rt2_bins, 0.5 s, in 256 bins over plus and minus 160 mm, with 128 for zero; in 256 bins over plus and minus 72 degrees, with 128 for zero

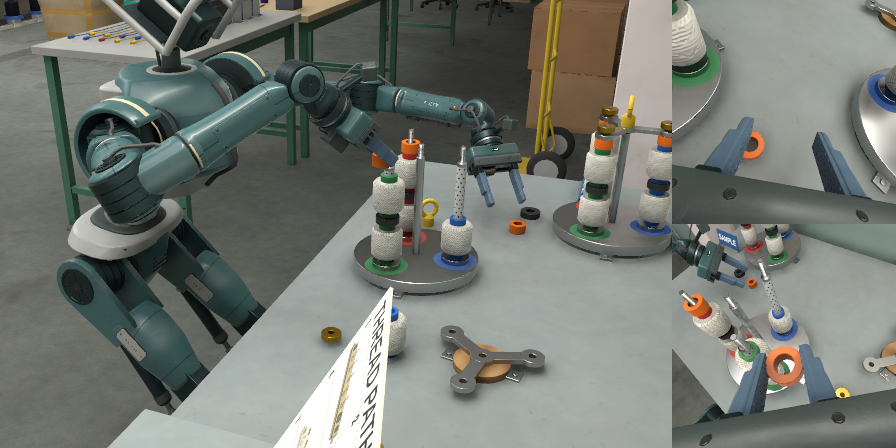R 525 -148 276, 49 56 -68, 75 -66 0, 32. L 687 214 80, 45 -59 -67, -79 -61 0, 63. Base. Camera 879 -1309 698, -32 85 -41, 93 36 0

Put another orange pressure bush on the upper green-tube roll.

0 120 184 136 128 128 129 253 157 205 120 129 128 157 110 128 128 128
